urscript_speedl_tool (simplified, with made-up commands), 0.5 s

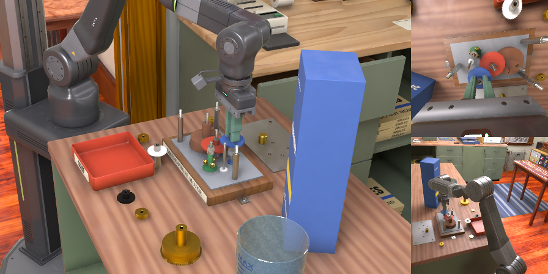R 85 740 1224, 0 100 0, -41 0 91, 15. Base. Camera 850, 2 52 85, 100 -3 0

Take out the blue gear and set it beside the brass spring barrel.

speedl(in_tool([0.028, -0.016, -0.128, 0.00, 0.00, 0.00]), a=5)
rq_move(255)
set_base([0.000, 0.000, 0.000])
